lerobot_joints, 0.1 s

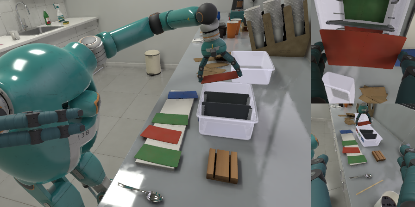R joints 26 59 57 130 127 -87 66, 309 -273 293, 41 87 -29, 91 -34 25, 126, tips 0 -75 146, 12 74 147, -12 74 147. L joints 101 76 -64 93 -89 90 -137, 571 296 139, 25 0 -97, -97 -2 -25, 126, tips 0 73 145, 12 -76 146, -12 -75 146. Torso joints 439. Base. Camera 575 -499 482, -28 81 -51, 96 29 -8
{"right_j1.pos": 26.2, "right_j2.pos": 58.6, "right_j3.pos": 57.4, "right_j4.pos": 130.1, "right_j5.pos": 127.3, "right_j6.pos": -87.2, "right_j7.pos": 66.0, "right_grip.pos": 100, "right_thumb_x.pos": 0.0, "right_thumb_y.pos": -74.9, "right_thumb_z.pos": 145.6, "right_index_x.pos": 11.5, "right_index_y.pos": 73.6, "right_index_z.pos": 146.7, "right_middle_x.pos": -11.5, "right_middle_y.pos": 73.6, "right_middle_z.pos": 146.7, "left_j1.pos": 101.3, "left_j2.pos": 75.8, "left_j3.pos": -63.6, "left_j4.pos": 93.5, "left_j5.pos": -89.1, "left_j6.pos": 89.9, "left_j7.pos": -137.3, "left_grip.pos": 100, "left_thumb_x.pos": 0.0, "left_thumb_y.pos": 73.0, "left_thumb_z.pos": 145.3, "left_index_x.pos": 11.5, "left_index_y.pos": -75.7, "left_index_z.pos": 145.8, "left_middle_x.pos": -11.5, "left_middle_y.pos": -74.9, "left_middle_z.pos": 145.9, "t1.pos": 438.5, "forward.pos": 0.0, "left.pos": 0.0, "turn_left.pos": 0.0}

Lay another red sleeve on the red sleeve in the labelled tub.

{"right_j1.pos": 26.2, "right_j2.pos": 58.6, "right_j3.pos": 57.5, "right_j4.pos": 130.2, "right_j5.pos": 127.4, "right_j6.pos": -87.2, "right_j7.pos": 66.0, "right_grip.pos": 100, "right_thumb_x.pos": 0.0, "right_thumb_y.pos": -74.9, "right_thumb_z.pos": 145.6, "right_index_x.pos": 11.5, "right_index_y.pos": 73.6, "right_index_z.pos": 146.8, "right_middle_x.pos": -11.5, "right_middle_y.pos": 73.6, "right_middle_z.pos": 146.8, "left_j1.pos": 102.8, "left_j2.pos": 69.0, "left_j3.pos": -65.2, "left_j4.pos": 80.0, "left_j5.pos": -88.4, "left_j6.pos": 93.8, "left_j7.pos": -143.5, "left_grip.pos": 92, "left_thumb_x.pos": 0.0, "left_thumb_y.pos": 65.9, "left_thumb_z.pos": 148.2, "left_index_x.pos": 11.5, "left_index_y.pos": -69.7, "left_index_z.pos": 148.2, "left_middle_x.pos": -11.5, "left_middle_y.pos": -69.4, "left_middle_z.pos": 148.1, "t1.pos": 438.6, "forward.pos": -0.1, "left.pos": 0.0, "turn_left.pos": 0.0}
